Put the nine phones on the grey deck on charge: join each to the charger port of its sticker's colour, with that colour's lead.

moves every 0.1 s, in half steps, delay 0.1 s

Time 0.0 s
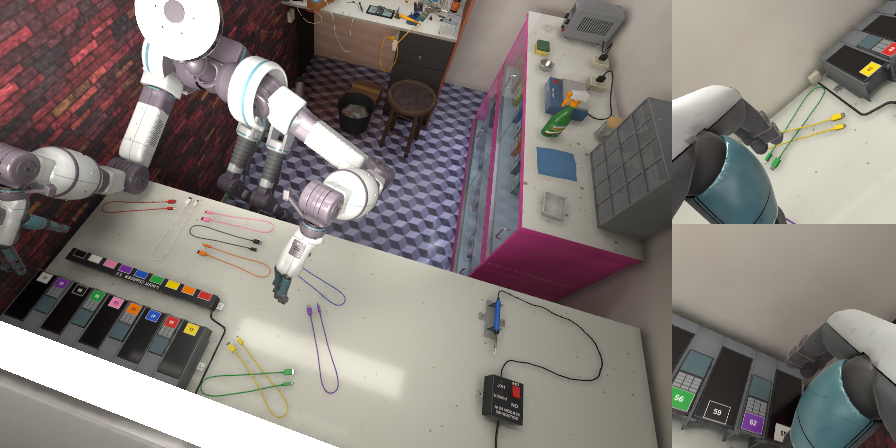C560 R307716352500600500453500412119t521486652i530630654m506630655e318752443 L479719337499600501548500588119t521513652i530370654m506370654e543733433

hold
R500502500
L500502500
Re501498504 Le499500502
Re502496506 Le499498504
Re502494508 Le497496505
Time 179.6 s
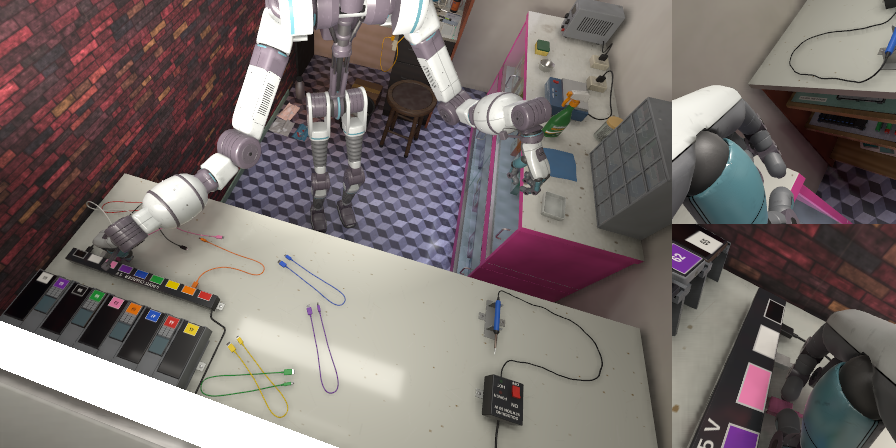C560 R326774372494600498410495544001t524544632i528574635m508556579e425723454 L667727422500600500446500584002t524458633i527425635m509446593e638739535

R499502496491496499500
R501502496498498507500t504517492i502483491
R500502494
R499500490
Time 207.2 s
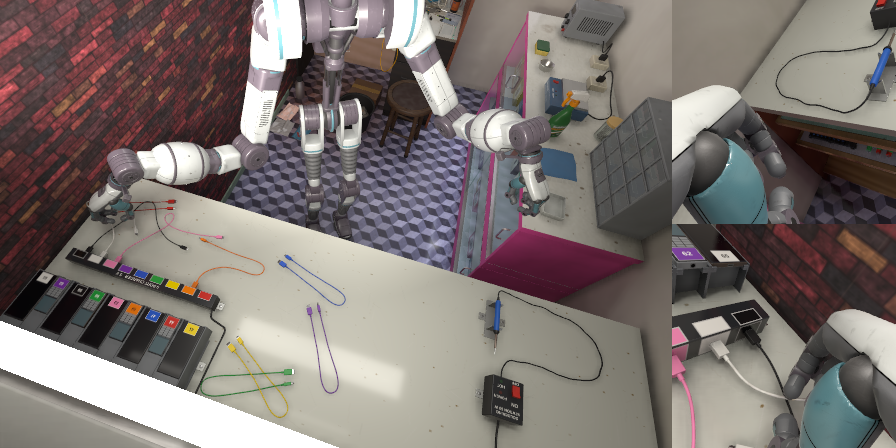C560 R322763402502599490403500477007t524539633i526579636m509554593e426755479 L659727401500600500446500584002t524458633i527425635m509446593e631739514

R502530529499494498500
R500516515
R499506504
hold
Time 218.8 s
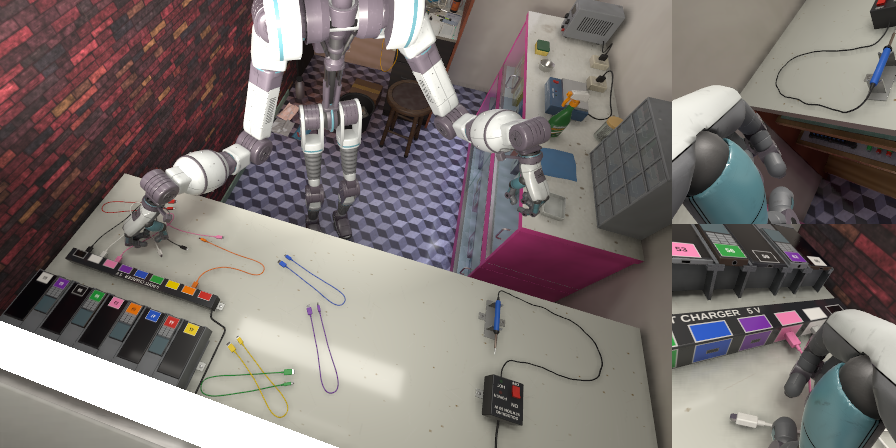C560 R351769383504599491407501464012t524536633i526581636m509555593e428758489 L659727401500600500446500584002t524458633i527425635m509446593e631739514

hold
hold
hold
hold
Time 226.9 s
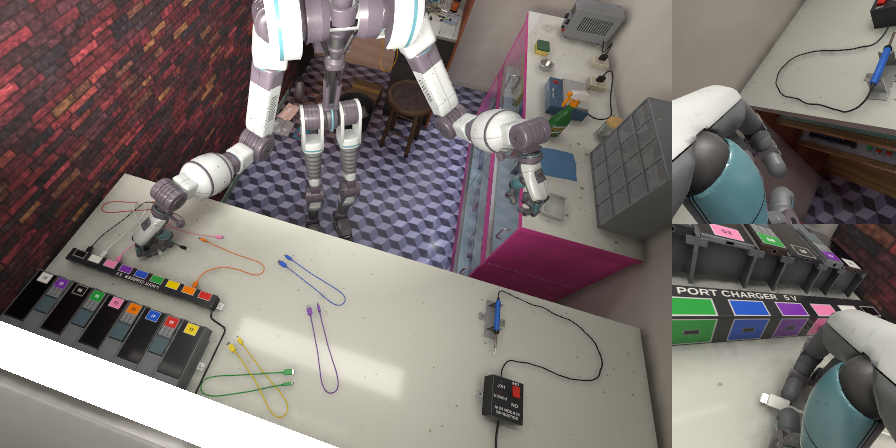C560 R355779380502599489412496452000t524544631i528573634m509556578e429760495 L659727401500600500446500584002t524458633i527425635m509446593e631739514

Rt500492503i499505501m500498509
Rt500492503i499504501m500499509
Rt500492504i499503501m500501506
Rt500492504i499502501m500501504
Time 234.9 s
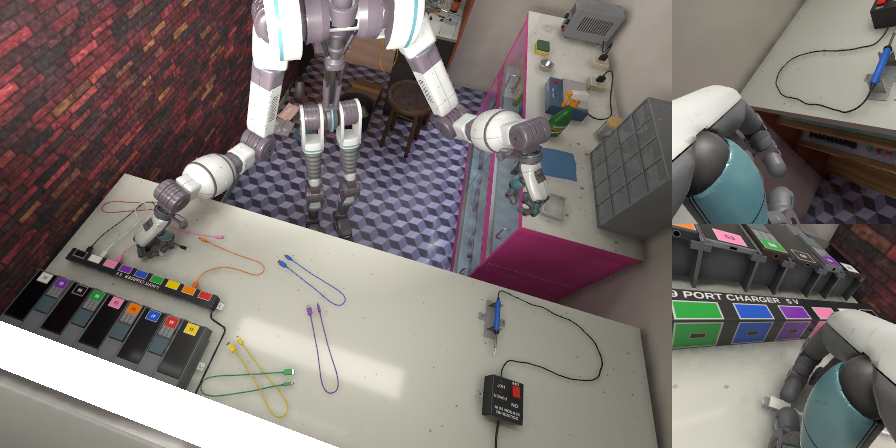C560 R356779378499599487412494453000t525545632i528572635m509555580e431760495 L659727401500600500446500584002t524458633i527425635m509446593e631739514

R500476500t501508496i501491495
R500458500t500505498i500495497e486494496
R500460500t500504499i500496498
R499482502
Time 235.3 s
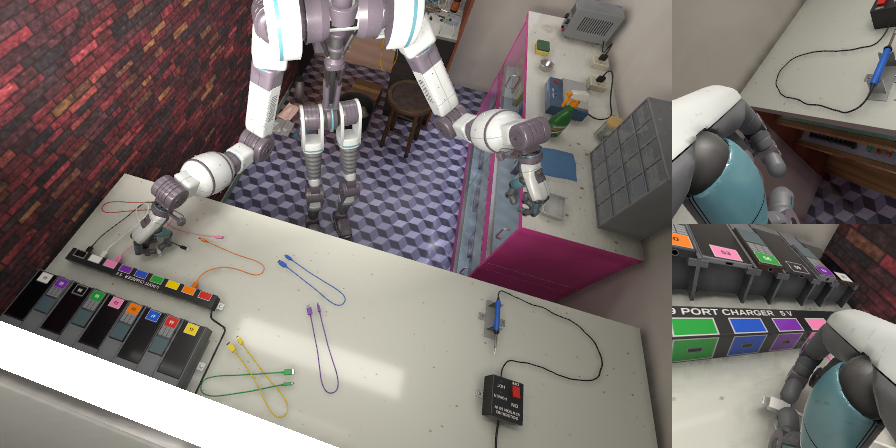C560 R356771378499599487412493453000t524545633i527572635m509556578e429759494 L659726401500600500446500584002t524458633i527425635m509446593e631739514

hold
Rt501505498i501494497
hold
hold
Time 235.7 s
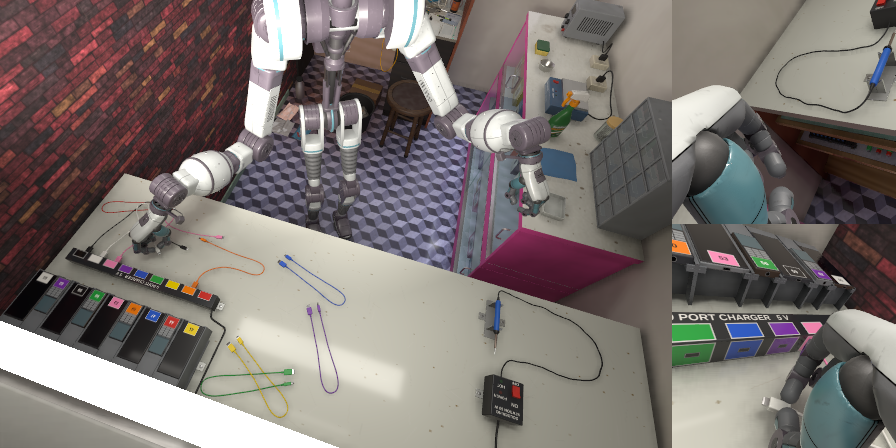C560 R356771379499599487412493453000t524545633i527572635m509556578e428759494 L659727401500600500446500584002t524458633i527425635m509446593e631739514

R487484506
R471466513500504500500
R448452522500514500500
R430448530502524499500
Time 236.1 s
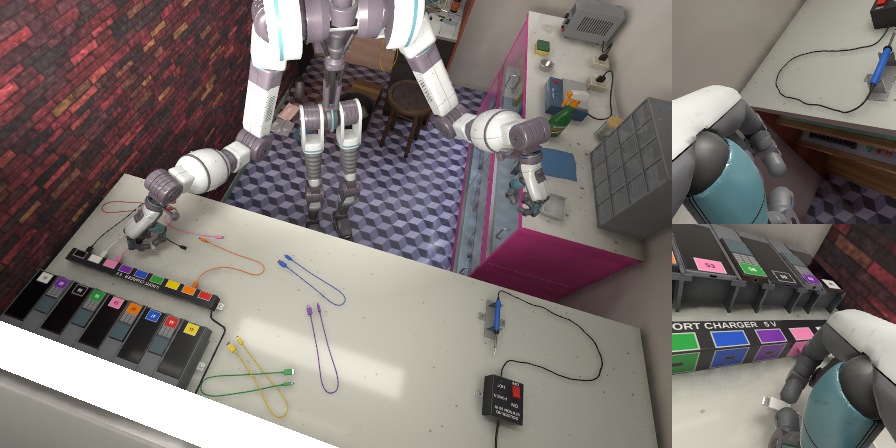C560 R351766380499599487411493455000t525545633i527572635m509556578e427759493 L659727401500600500446500584002t524458633i527425635m509446593e631739514

R412452533502534499500
R401460530502542499500t501506498i501493497
R392476516504548499500t501507497i501492496
R388486497504552499500t501509496i501491495e453458420
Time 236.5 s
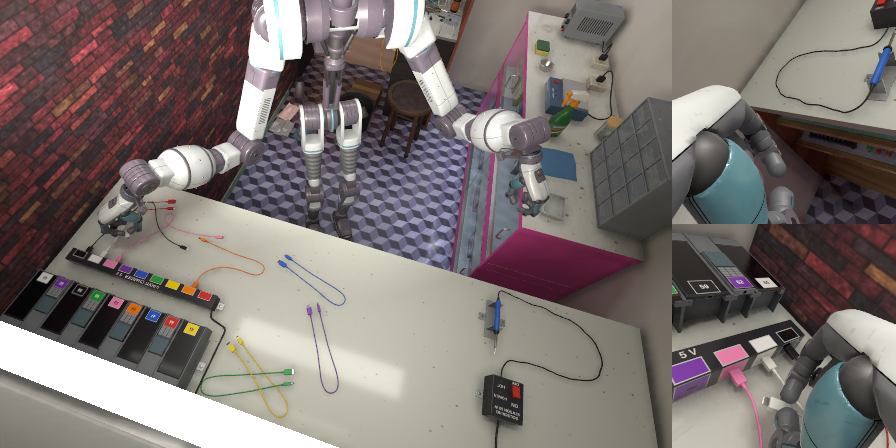C560 R332757387497599489402495480000t525545633i527572636m509556578e420755485 L659727401500600500446500584002t524458633i527425635m509446593e631739514

R388500476504554501500t501510496i501490495e448446411
R390508462504552501500t501511495i502489494
R395512451502548499500
R400516445502546499500
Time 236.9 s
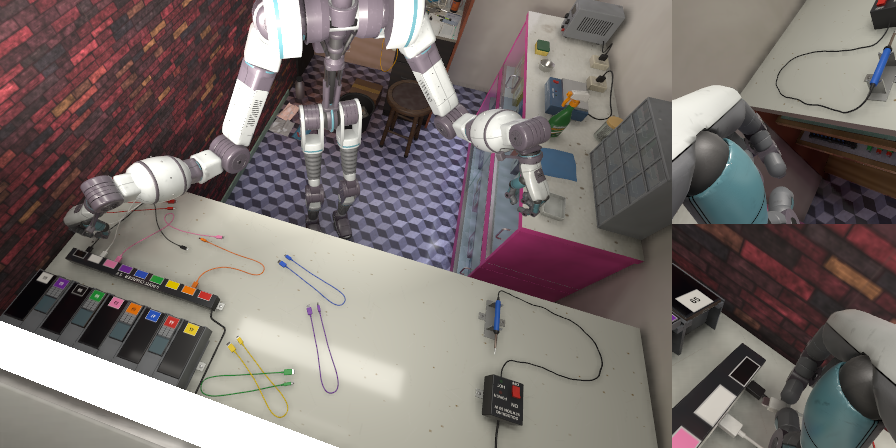C560 R308757382496600493402497518000t524545633i527572636m509556578e410744466 L659727401500600500446500584002t524458633i527425635m509446593e631739514

R410518440502538501500
R424518437502530501500
R446518439501518502500
R462516445499510502500
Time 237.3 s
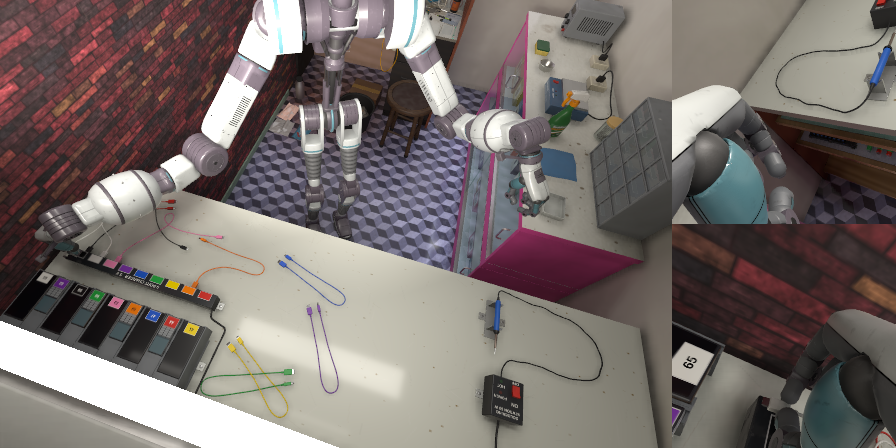C560 R290762369496600496410498543000t524545633i527572636m509556578e398722445 L659727401500600500446500584002t524458633i527425635m509446593e631739514

R478514456
R487508471
R495504483
Rt502510495i502490494
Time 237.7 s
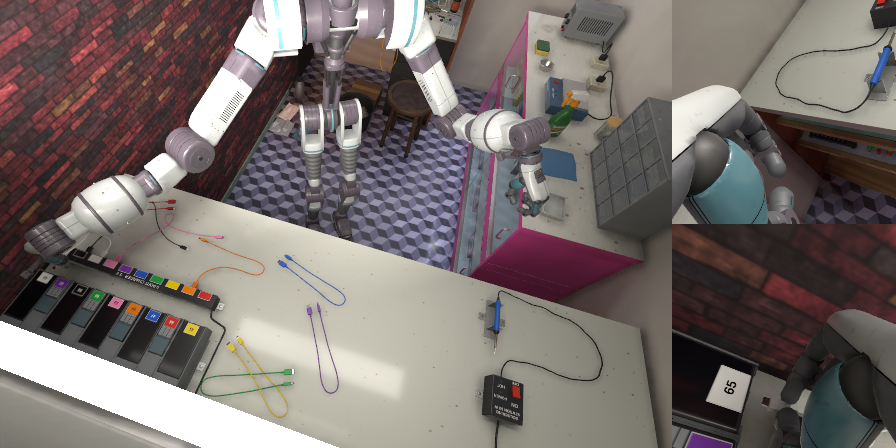C560 R286764361495600496411497545000t524545633i527572636m509556578e391707437 L659727401500600500446500584002t524458633i527425635m509446593e631739514

Rt501506497i501493496
Rt501505498i501495497
hold
hold
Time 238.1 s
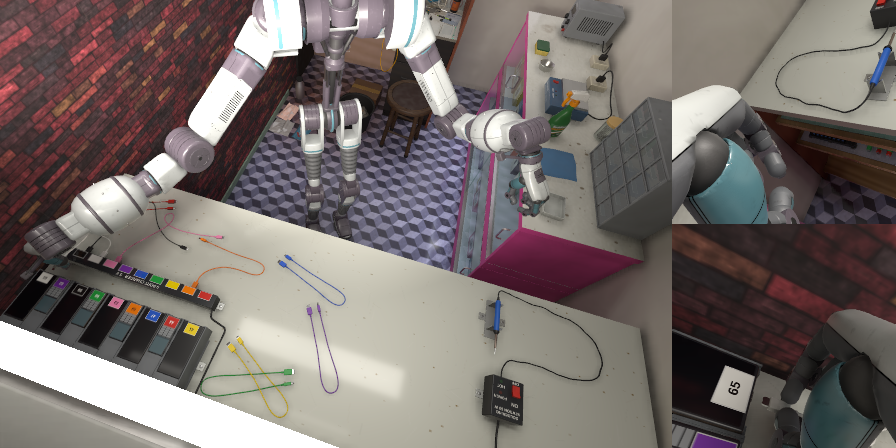C560 R286764360495600496411497545000t524545633i527572636m509556578e391707436 L659727401500600500446500584002t524458633i527425635m509446593e631739514

R498502494494494502500
R496500489490490503500
R497500490
R498498492
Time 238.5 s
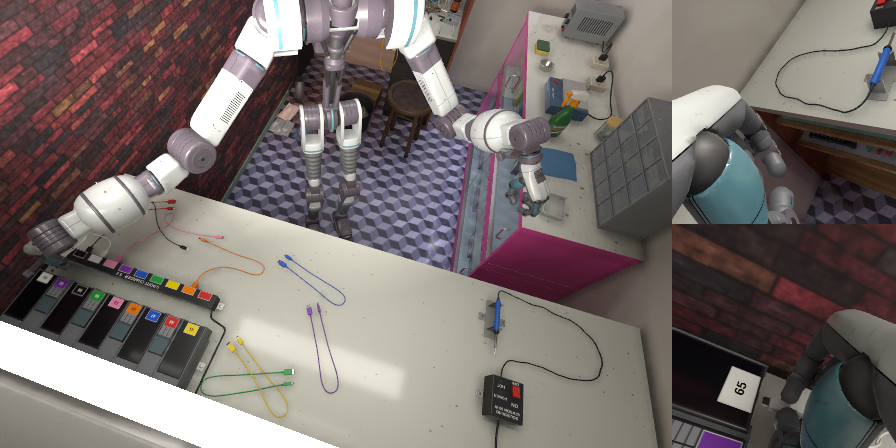C560 R286764359494599492409498541000t524545633i527572636m509556578e392709438 L659727401500600500446500584002t524458633i527425635m509446593e631739514

R498498494498498501500
R499500498
hold
hold
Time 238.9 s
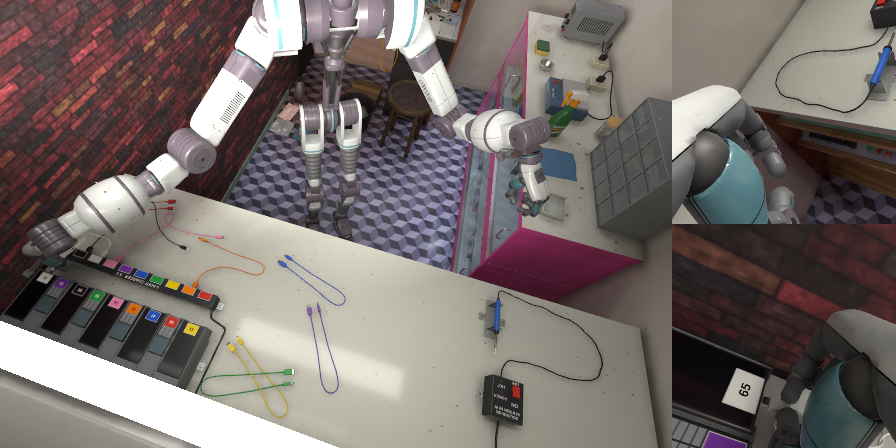C560 R285764358494599491408498540000t525545633i527572636m509556578e392709438 L659727401500600500446500584002t524458633i527425635m509446593e631739514

hold
hold
R499500498503502503500
R499500496504502505500
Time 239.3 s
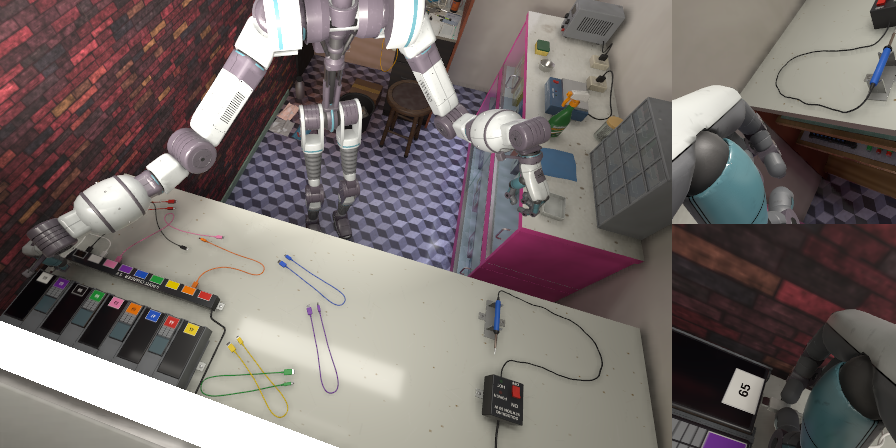C560 R285764358493599491409497541000t525545633i527572636m509556578e392709437 L659727401500600500446500584002t524458633i527425635m509446593e631739514

R498500494
R498502494501500502500
R499500496
Rt501506497i501493496
